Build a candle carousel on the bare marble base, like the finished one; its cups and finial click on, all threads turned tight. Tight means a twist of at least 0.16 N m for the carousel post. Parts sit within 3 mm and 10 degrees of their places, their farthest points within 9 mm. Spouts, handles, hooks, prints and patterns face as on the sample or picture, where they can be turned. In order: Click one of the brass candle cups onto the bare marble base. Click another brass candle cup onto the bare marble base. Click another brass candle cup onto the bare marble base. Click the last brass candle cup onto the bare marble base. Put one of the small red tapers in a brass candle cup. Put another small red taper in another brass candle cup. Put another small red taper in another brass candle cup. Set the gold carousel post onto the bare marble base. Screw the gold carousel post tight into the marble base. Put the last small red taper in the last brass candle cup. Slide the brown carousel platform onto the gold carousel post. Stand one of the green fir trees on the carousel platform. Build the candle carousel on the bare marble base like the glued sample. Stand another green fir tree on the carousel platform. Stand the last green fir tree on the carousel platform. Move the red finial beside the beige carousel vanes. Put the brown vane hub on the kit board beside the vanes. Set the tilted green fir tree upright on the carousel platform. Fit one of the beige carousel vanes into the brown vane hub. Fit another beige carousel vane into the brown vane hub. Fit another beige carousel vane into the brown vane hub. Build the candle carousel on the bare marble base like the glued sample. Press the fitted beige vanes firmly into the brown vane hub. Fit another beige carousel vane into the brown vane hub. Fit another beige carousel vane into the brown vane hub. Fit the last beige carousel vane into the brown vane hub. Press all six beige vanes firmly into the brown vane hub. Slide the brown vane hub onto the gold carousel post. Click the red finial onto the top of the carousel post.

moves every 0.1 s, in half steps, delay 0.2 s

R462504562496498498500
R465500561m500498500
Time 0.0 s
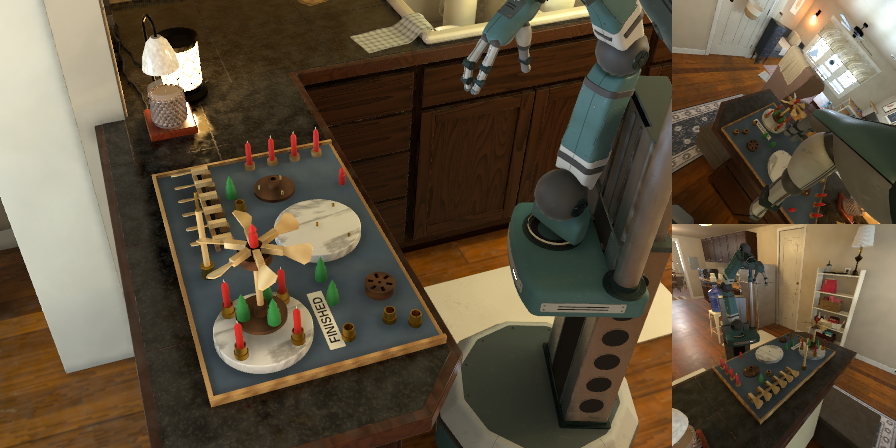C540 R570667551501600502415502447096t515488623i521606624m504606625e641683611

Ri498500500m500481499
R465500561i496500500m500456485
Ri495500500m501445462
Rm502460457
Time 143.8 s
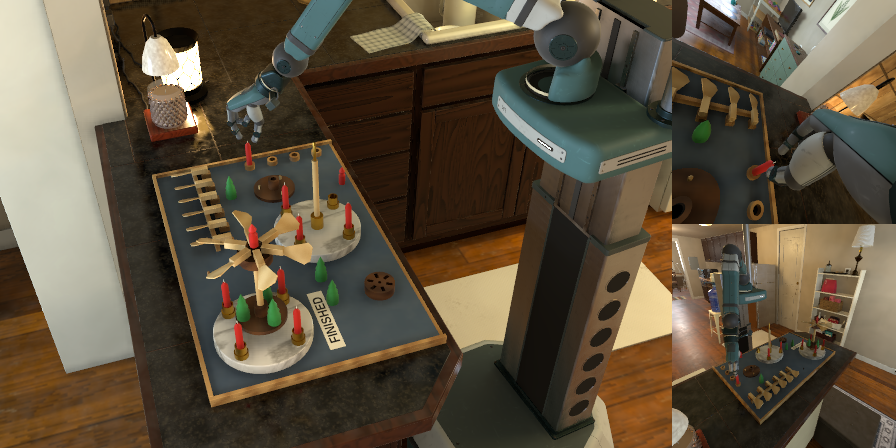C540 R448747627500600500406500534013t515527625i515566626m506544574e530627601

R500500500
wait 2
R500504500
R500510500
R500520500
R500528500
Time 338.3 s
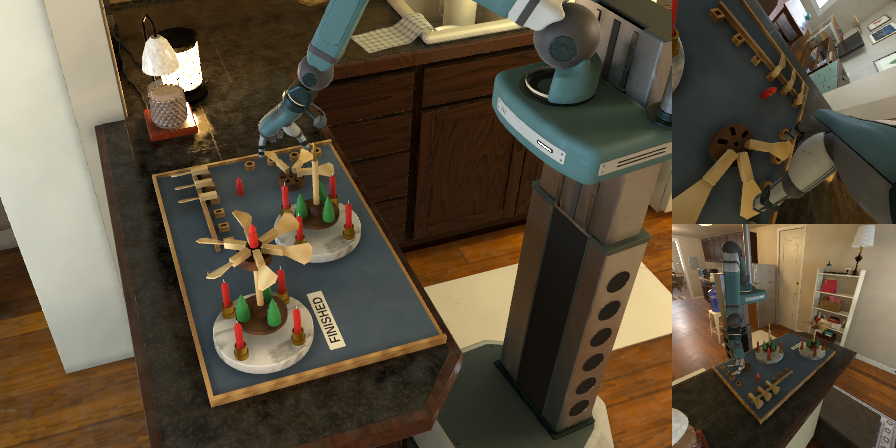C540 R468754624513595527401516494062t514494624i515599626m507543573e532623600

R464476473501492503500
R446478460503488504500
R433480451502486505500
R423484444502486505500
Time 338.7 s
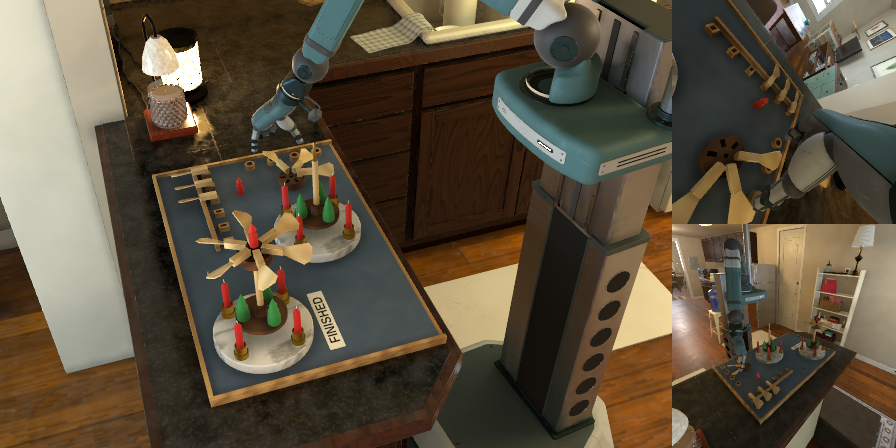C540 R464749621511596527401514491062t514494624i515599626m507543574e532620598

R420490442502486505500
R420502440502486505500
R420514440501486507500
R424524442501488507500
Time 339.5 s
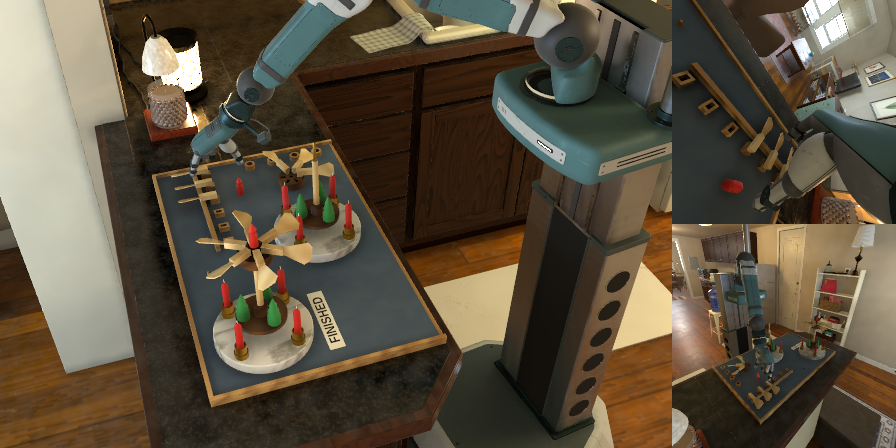C540 R431749599499595531404508472062t514494624i515599626m507543574e523636585

R479522480500496504500
R489518490
R495512497
hold
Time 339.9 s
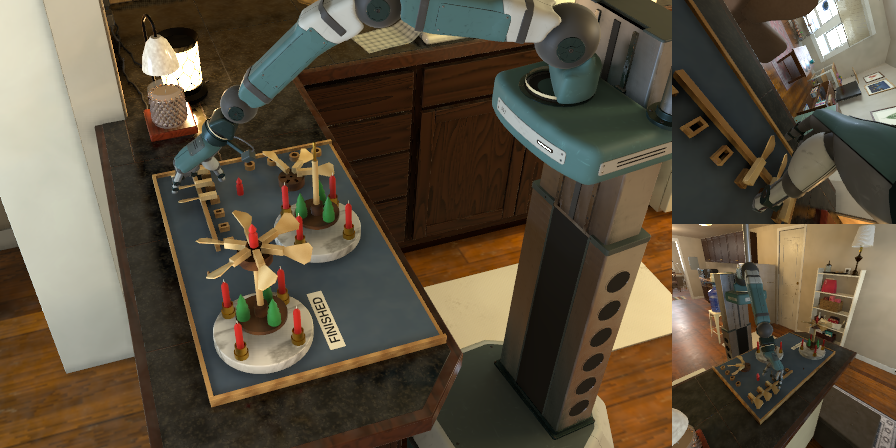C540 R423755593495595531405505468062t514494624i515599626m507543574e520647582

hold
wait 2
R500500500
hold
hold
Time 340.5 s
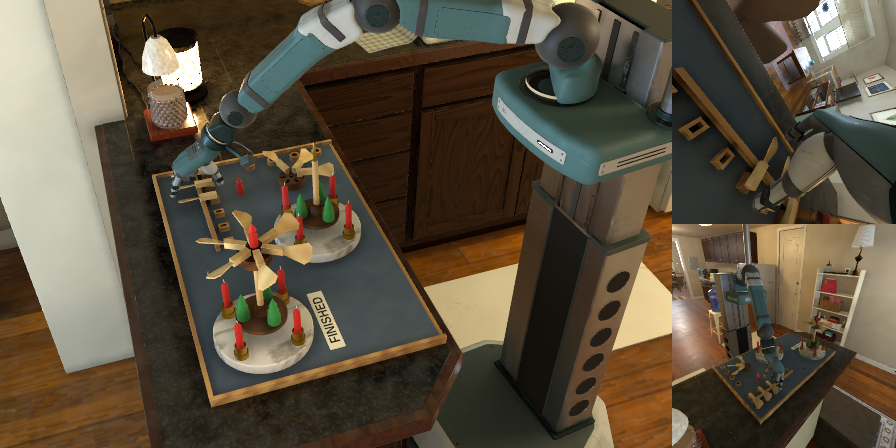C540 R422757592494595531405505468062t514494624i515599626m507543574e519649582

R500504500
R500512500
R500522500
R500528500498502499500
R500524500
R500512500
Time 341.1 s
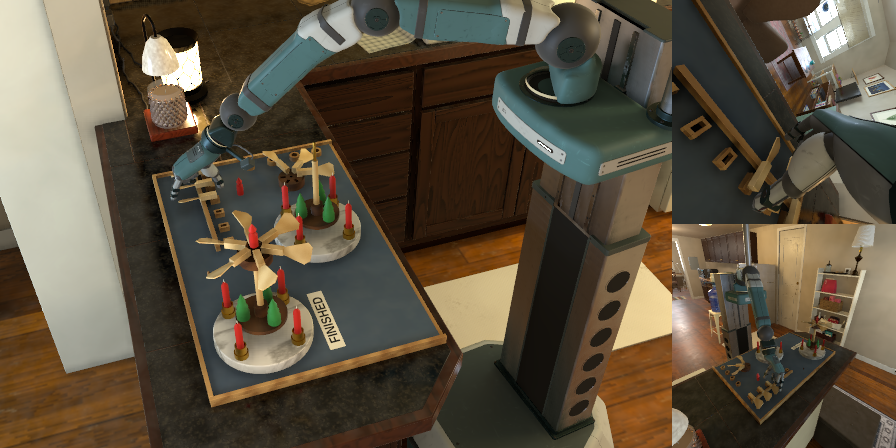C540 R422759592494595531405505468062t514494624i515599626m507543574e519651582

R502506501
hold
Rt500506500i500496500
hold
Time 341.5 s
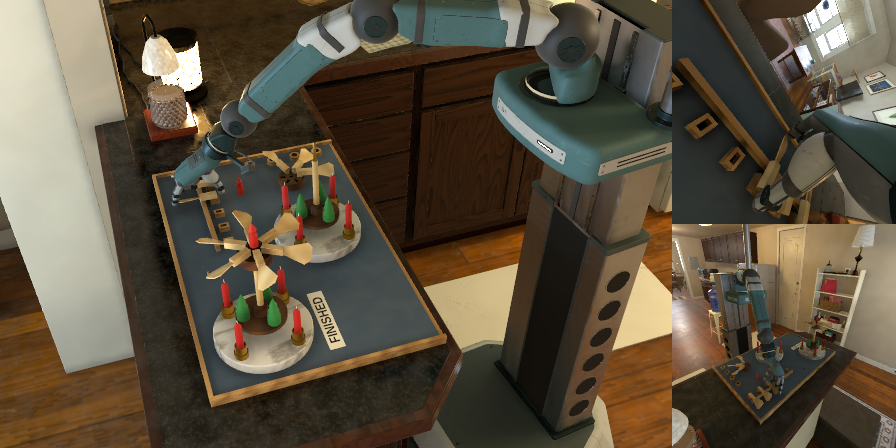C540 R423763592495595531405505469062t514494624i515599626m507543574e519654582

Ri500496500
Rt500502500i500499500
Rt500508501i500493501m500500499
Rt501514502i501486502m500500497
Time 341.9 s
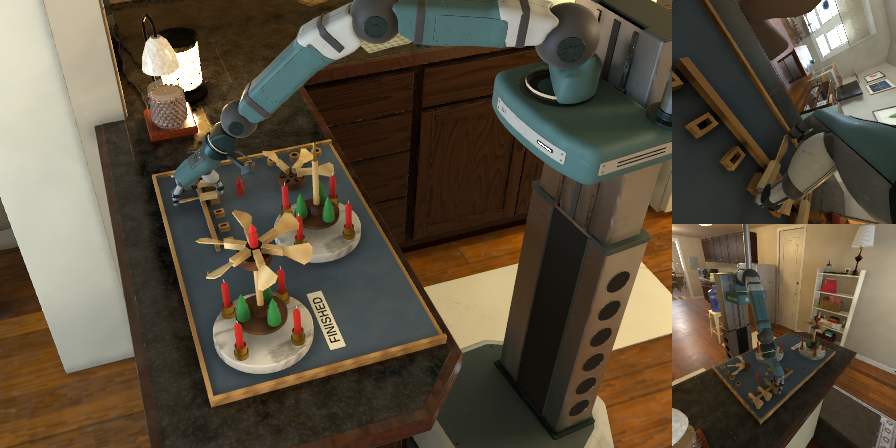C540 R423763592495595531405505469056t515498624i515596625m507543574e519654582

Rt501516501i501484502
Rt501517501i501483501m500500497
Rm500500497
Rm500500497
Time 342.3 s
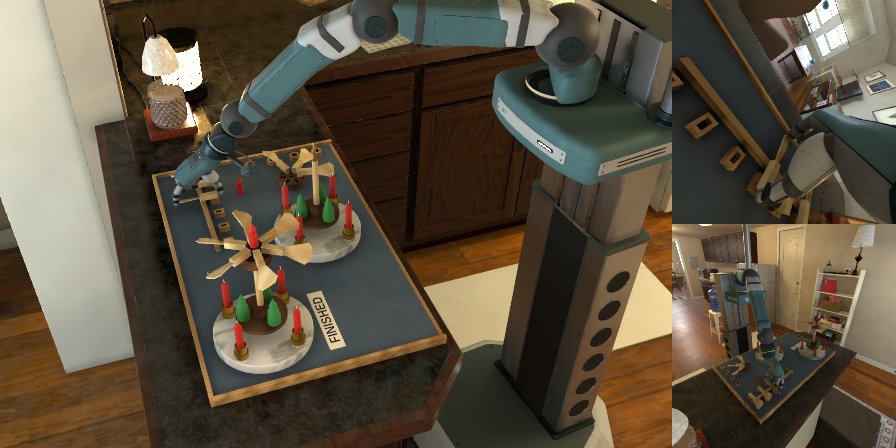C540 R423763592495595531405505469054t515500625i515595626m507543571e519654582

Rm500500497
R500494500
R500486500m500500497
R502468501
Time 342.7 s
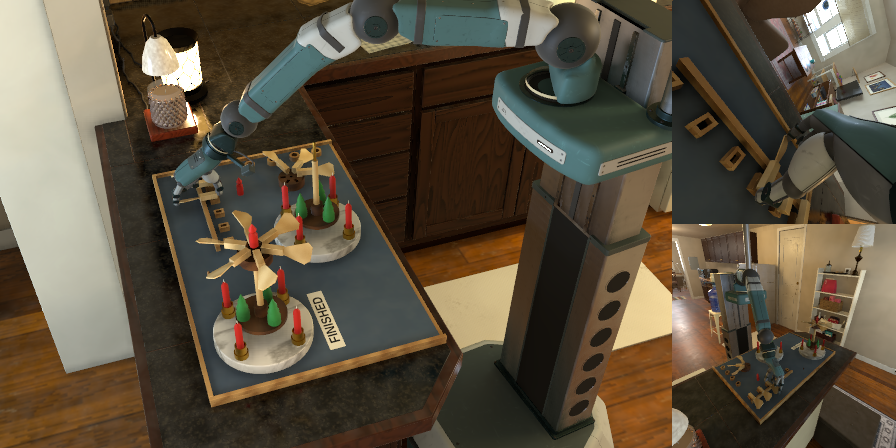C540 R423763592495595531405505469054t515500625i515595626m507544567e519654582

R505450503m500500497
R516436508500502500500
R530436515498504499500
R548444524498506499500m500501499
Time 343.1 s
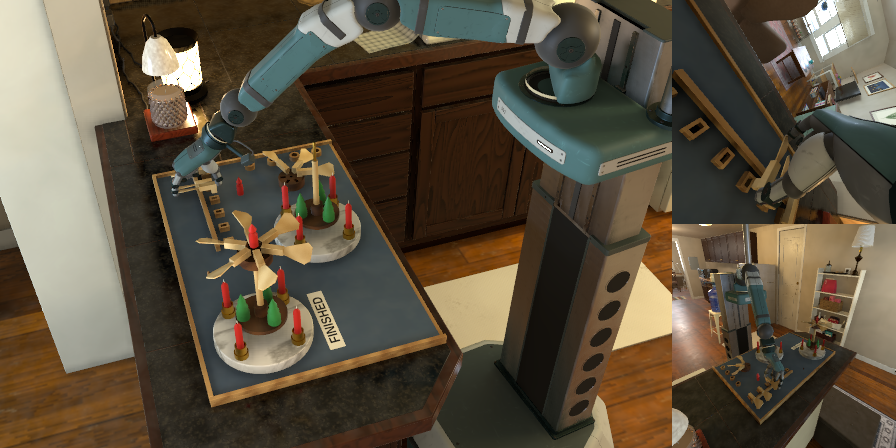C540 R423754592495595531405505469054t515500625i515594626m507544564e520647582

R566458533499508497500
R579478539496510498500
R584496542496512498500
R583518544496512498500
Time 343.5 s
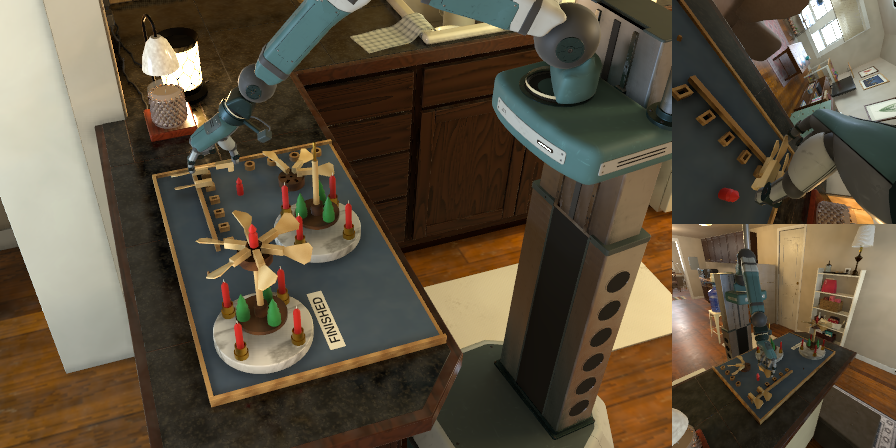C540 R435744598497595530404505474054t515500625i515594626m507545563e524631584

R578532541498512499500
R567538536498510499500
R553536529498510499500
R537534521
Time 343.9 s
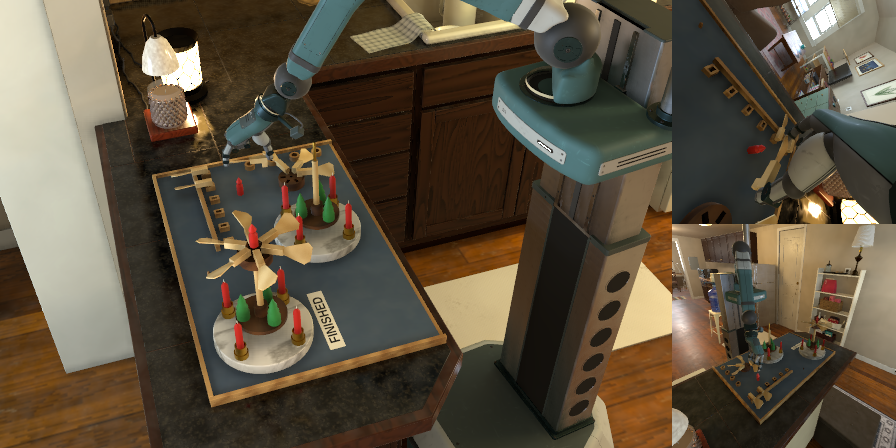C540 R452748606499596528402504483054t515500625i515594626m507545563e529623589

R522530513501504498500
R510522507
R504514502
R502506501
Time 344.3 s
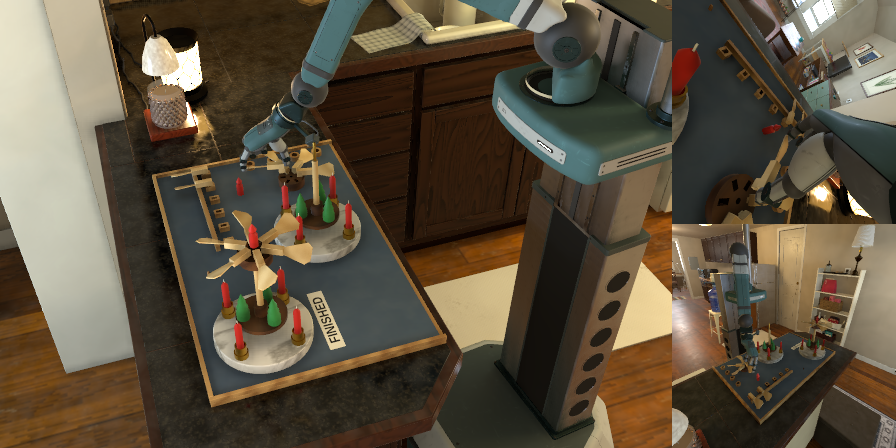C540 R459755609501596528401505487054t515500625i515594626m507545563e528624592

R500500500500500500500
hold
hold
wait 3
R499504502
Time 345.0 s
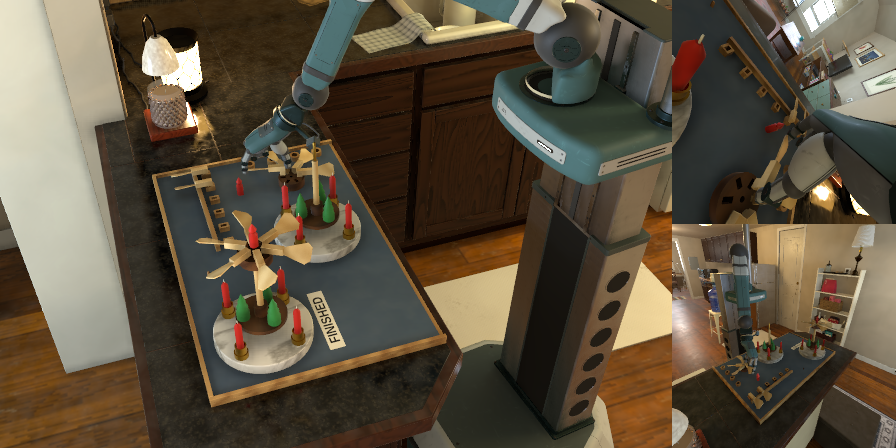C540 R460756609501596528401505487054t515500625i515594626m507545563e528626592

R501510503502498501500
R502510501503498504500
R503508499
R501508498
R500510500
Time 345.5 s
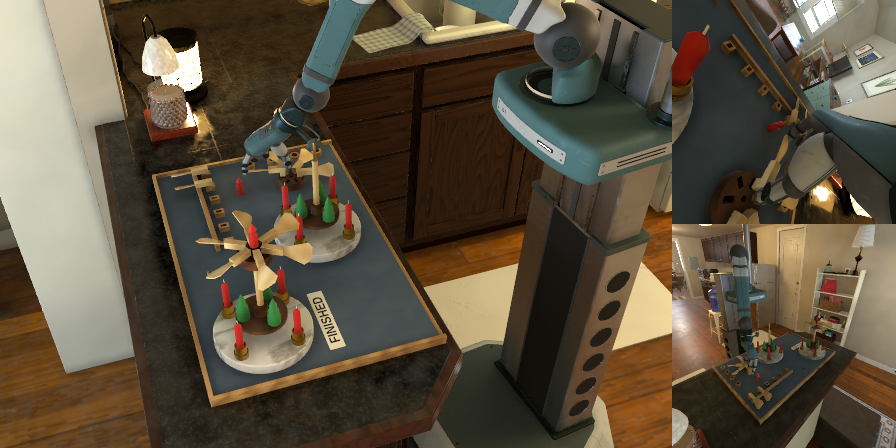C540 R460757610500596529401504486054t515500625i515594626m507545563e527627593

hold
R500504500
hold
hold
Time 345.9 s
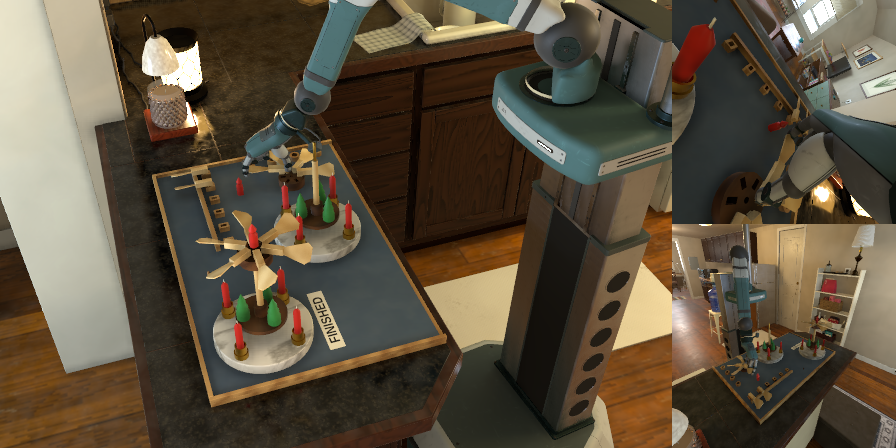C540 R460759610500596529401504486053t515500625i516592626m507545563e527628593

R500496500
R498488499
R495480502
R487476507499502502500
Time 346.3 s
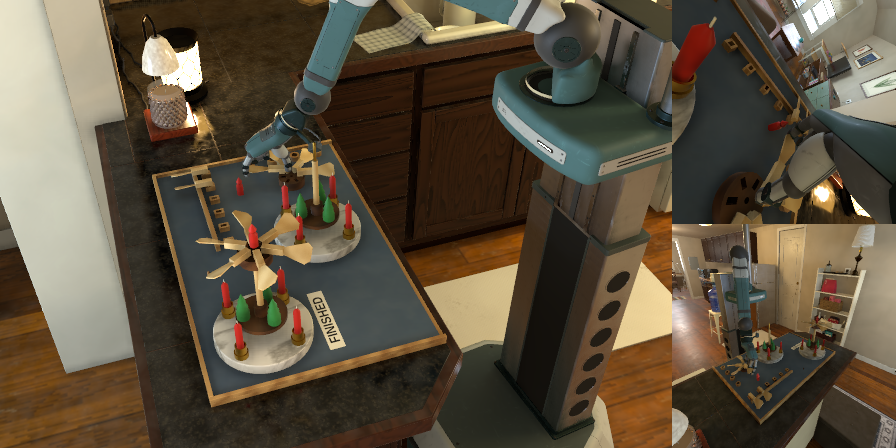C540 R460758610500596529401504486053t515500625i516592626m507545563e527627593

R474482521499504502500
R457488532498506504500
R449492539498508504500
R447492543498508504500
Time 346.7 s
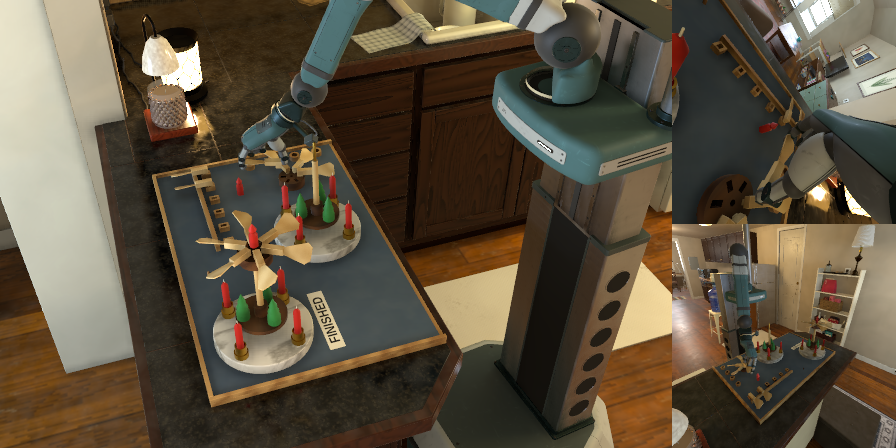C540 R457754612499596529401503487053t515500625i516592626m507545563e528626593

R458494535498506504500
R470500523499504502500
R482508513
R492516507
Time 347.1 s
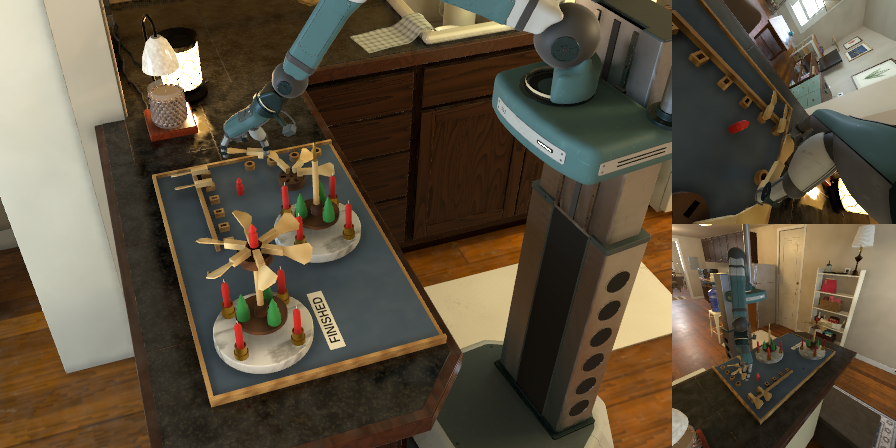C540 R446753620499596527400501493053t515500625i516592626m507545563e527631596

R500522504501500503500
R505524507501502503500
R511518514
R515506523500504500500
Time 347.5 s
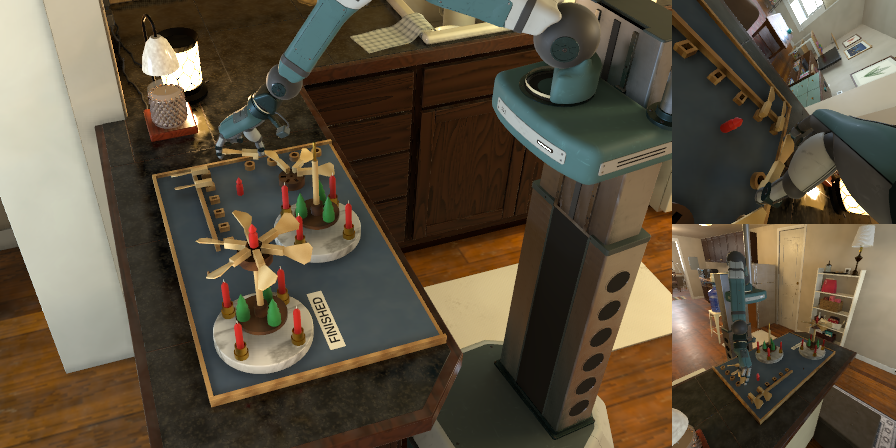C540 R444756622498596528400500494053t515500625i516592626m507545563e526635597

R521500526500506500500
R522500527500506500500
R523500530500506500500
R523498530500506500500
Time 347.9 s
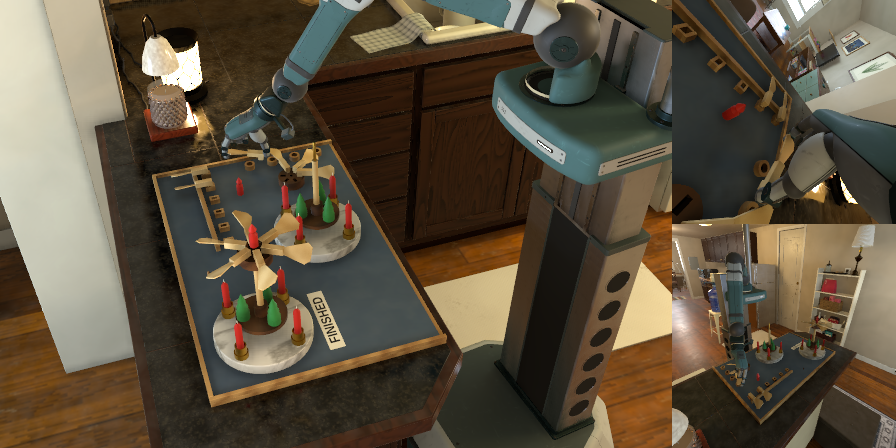C540 R447758626499596528400500497053t515500625i516592626m507545563e526635600

R522496522500506500500
R520490519
R513478511501502498500
R504470504
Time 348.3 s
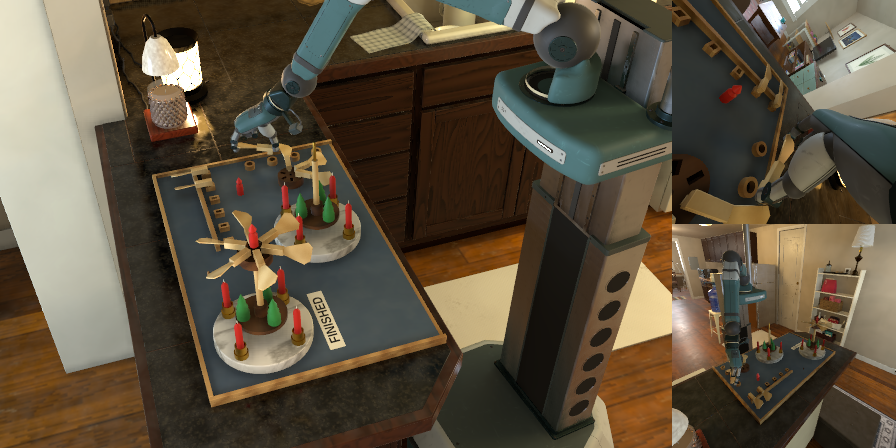C540 R452758631500596527400499501053t515500625i516592626m507545563e528633603

R502476501
R500484500
hold
hold
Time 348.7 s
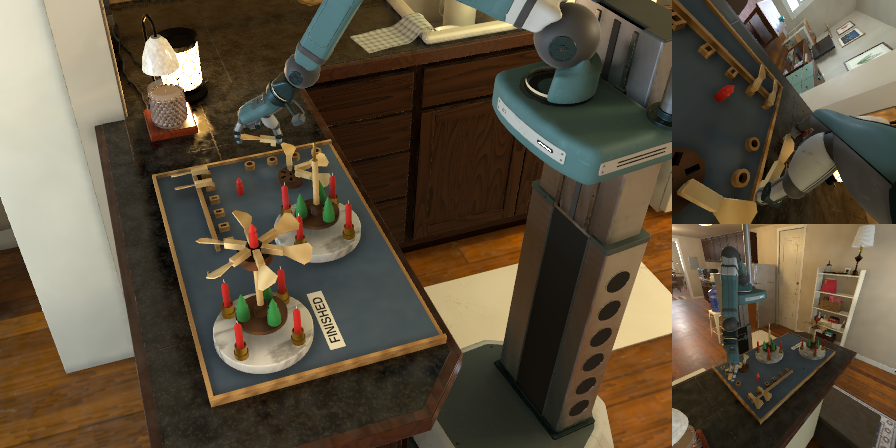C540 R454752633500596528400500502053t515500625i516592626m507545563e530629603

hold
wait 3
R500496500500502500500
R501494498497504501500
R504492491491510500500
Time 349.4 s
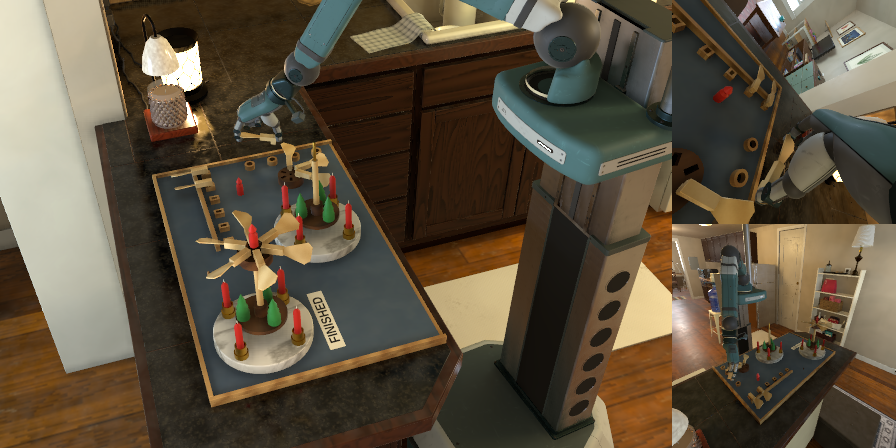C540 R454752633501596528400500502053t515500625i516592626m507545563e530628603

R508490484484516496500
R513490478479522496500
R515492474477526497500
R513496473476528495500
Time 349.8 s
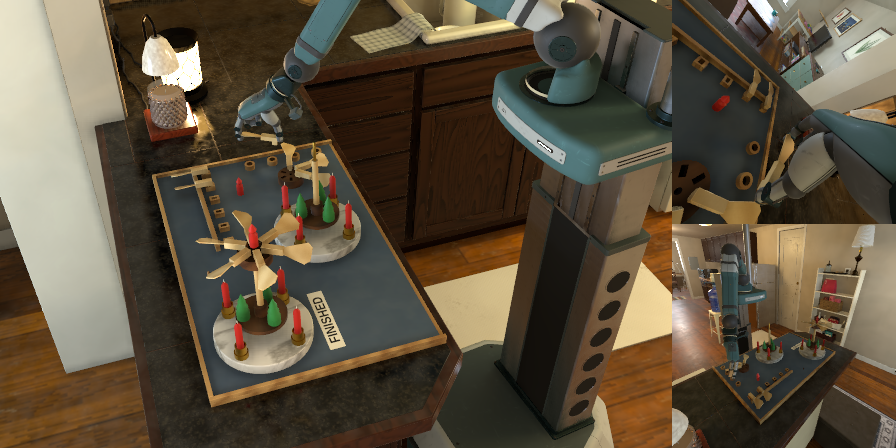C540 R455750630504598519401502511053t515500625i516592626m507545563e531626602

R513500473476528495500
R513512473478528495500
R514522476480526495500
R511532483487518496500
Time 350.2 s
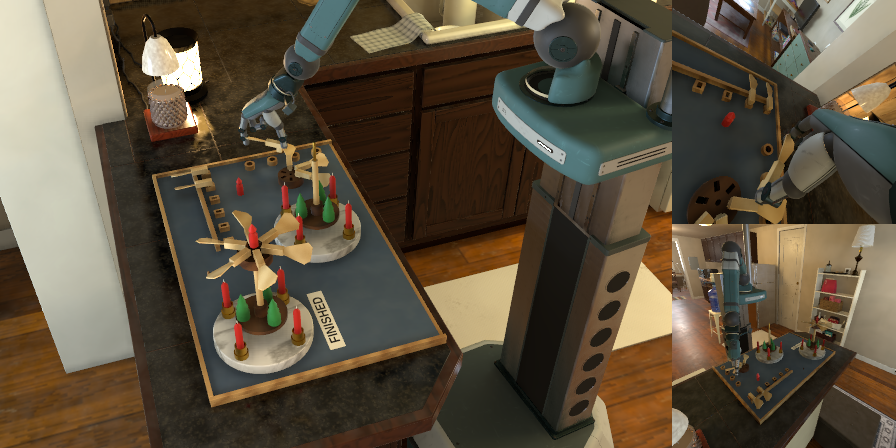C540 R458749624508600500405508530053t515500625i516592626m507545563e531624601

R505538489492510498500
R502530496
R500516500
R500506500500500500500
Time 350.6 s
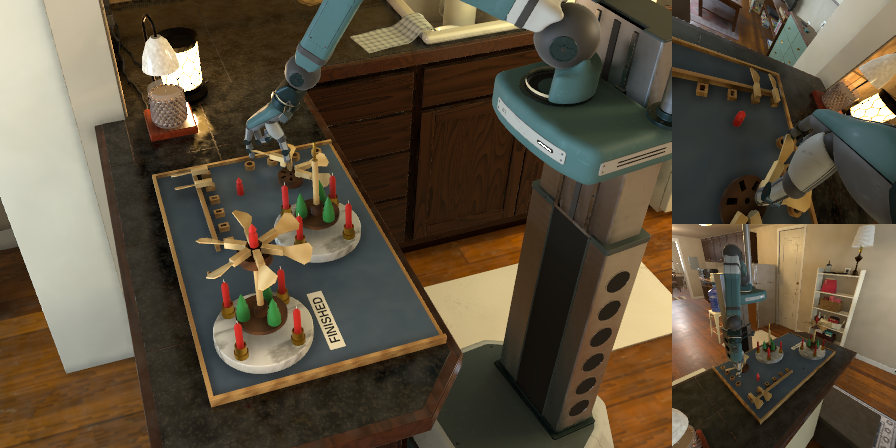C540 R460756620510599490409514540053t515500625i516592626m507545563e529627600

hold
hold
hold
hold
hold
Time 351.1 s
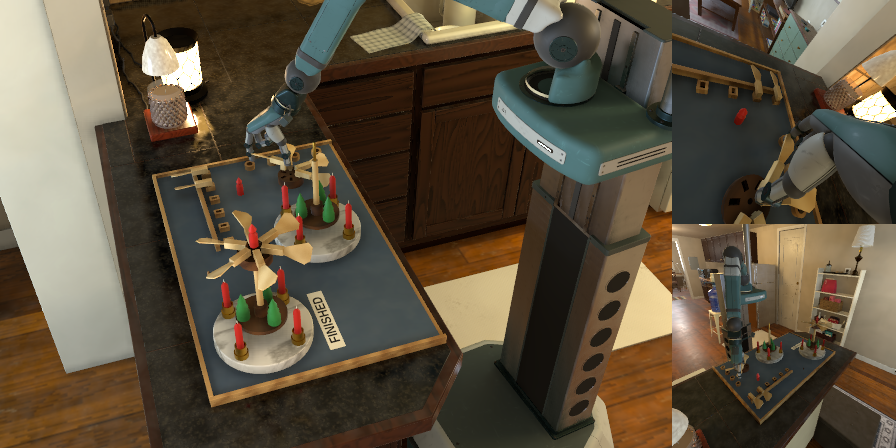C540 R460758620510599490409513540053t515500625i516592626m507545563e529629601

hold
R500494500
R500488500
R501480503
R504476504501498498500
R513482511504494497500
R521490520506490496500
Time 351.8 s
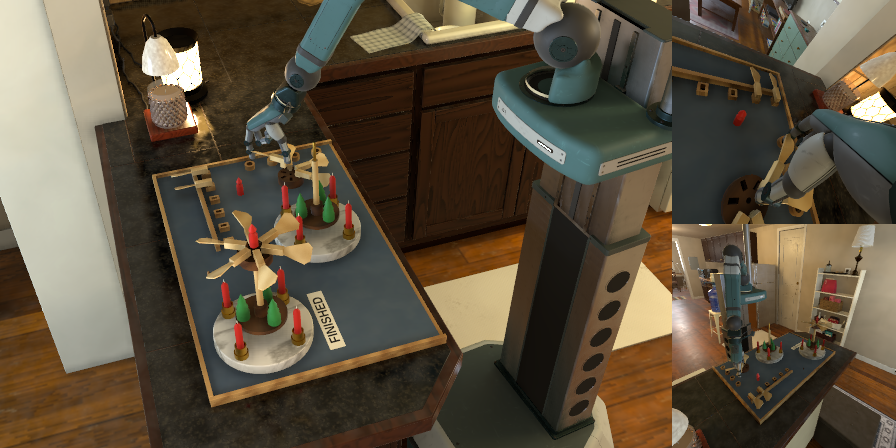C540 R460755620510599490409513540053t515500625i516592626m507545563e530627600

R525498526509488496500
R527504527509488496500
R520510519506490496500
R510514512504494497500
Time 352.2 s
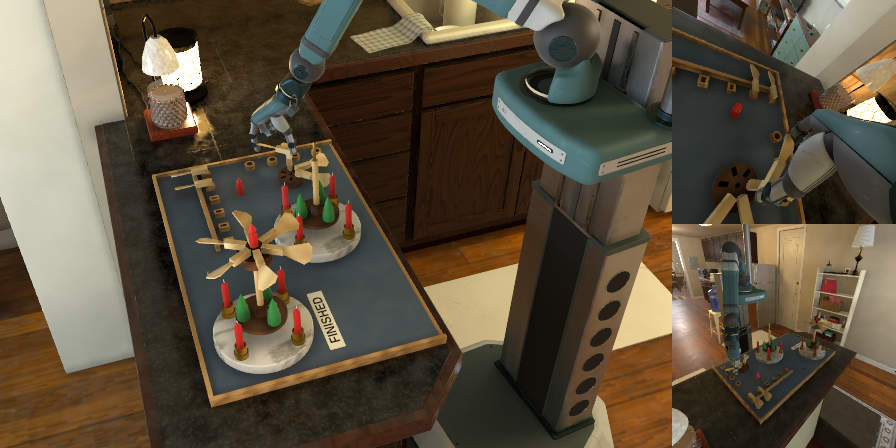C540 R464753624513599495407514535053t515500625i516592626m507545563e532624602

R500514504
R493512501
R489506499
R488500496502498501500
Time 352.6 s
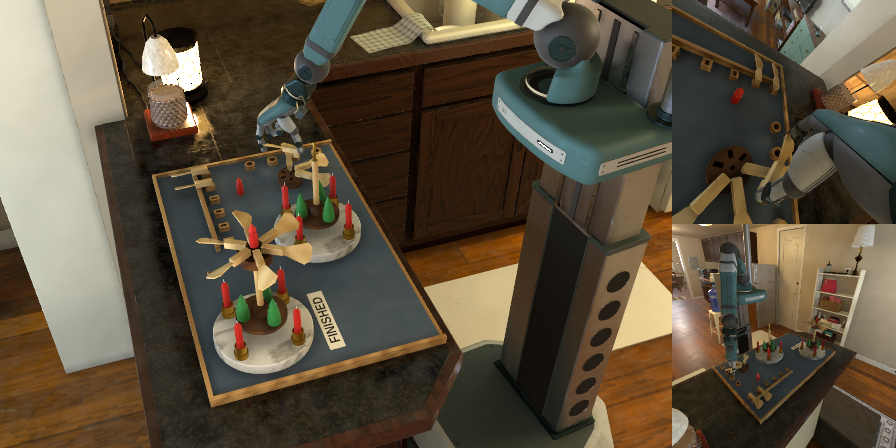C540 R467755627515599499406515531053t515500625i516592626m507545563e532625604

R488498496
R489496499
R492490498500500500500
R496484498
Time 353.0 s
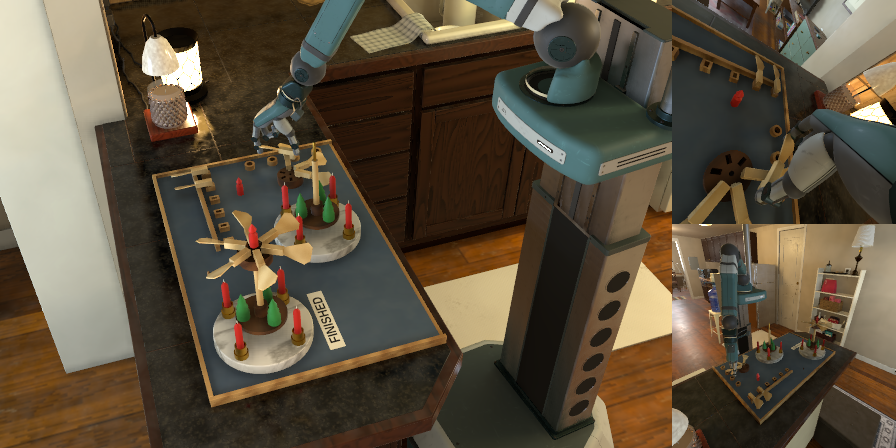C540 R465756626515599500406514530053t515500625i516592626m507545563e531627603

R498484499
R500488500
hold
hold
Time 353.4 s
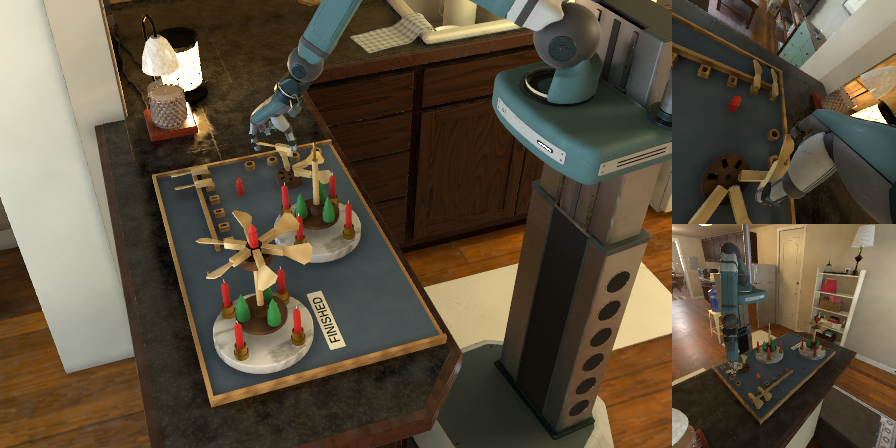C540 R463753626515599500406514530053t515500625i516592626m507545563e531625603

Rt502516500i500487501
hold
hold
hold
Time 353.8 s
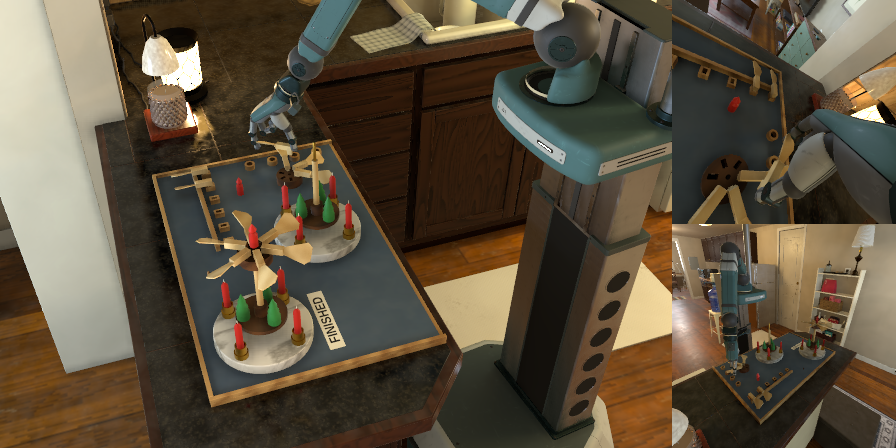C540 R464753626515599500406514530053t516500625i515592626m507545563e532624602

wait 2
R500498500
R497496496
R494498490
R489502481498498499500t499516500
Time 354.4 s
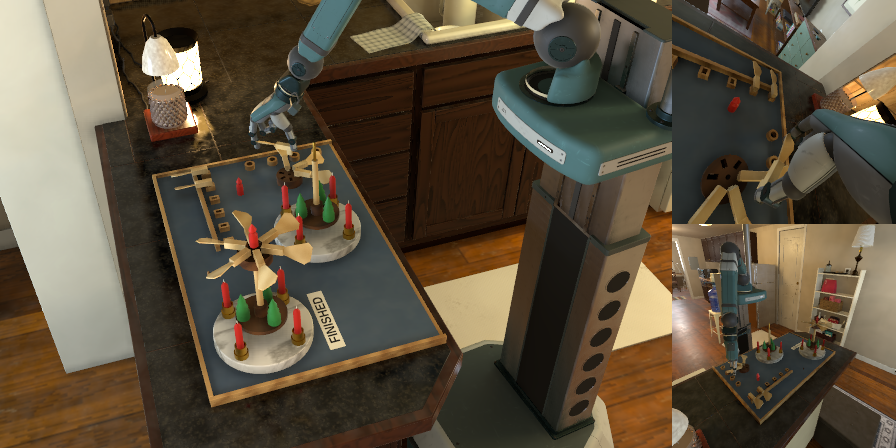C540 R463752626515599500406514530053t516500624i515592626m507545563e532624602

R483510471
R479516465497498501500
R483520471
R489520481499498502500
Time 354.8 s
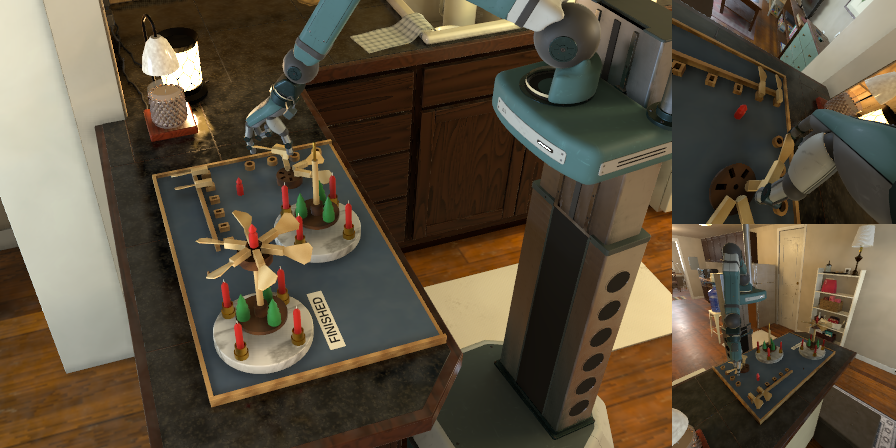C540 R461754621515599498405515528053t515500624i515592626m507545563e530625601

R496516491
R499510497
R501506498
R500504500
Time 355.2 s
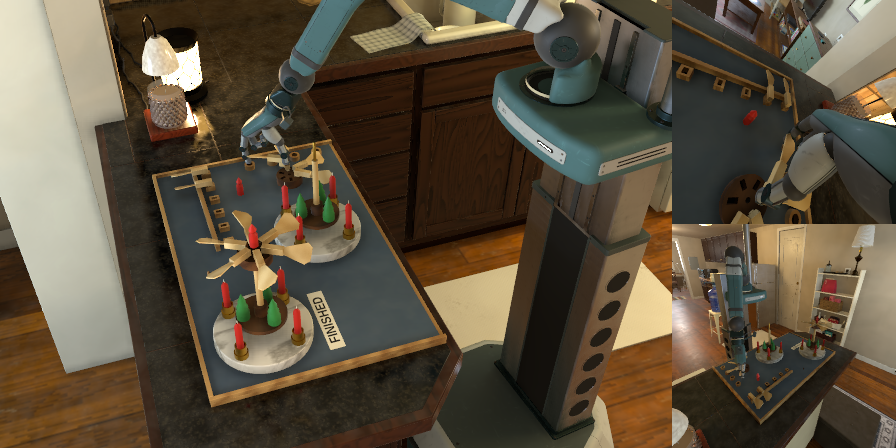C540 R459757618514599498405514527053t515500624i515592626m507545563e528629599

hold
R500502500
hold
hold
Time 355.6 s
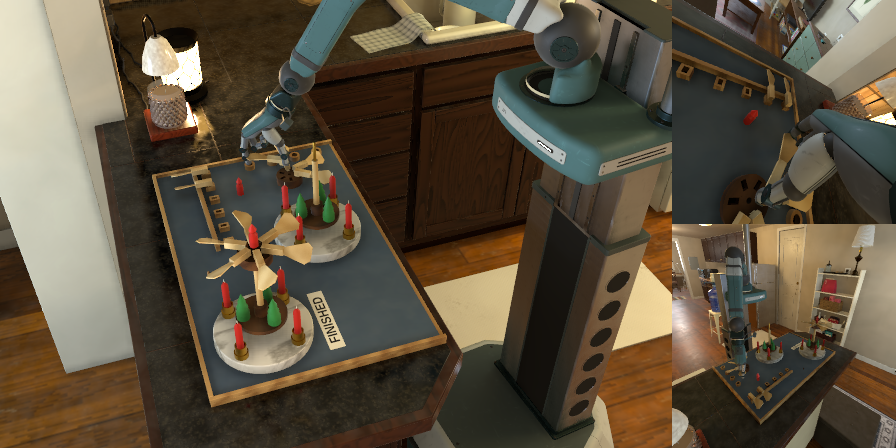C540 R459758618514599498405514527053t515500624i515592626m507545563e528629599

hold
hold
R500496500
R500490500
R500480500
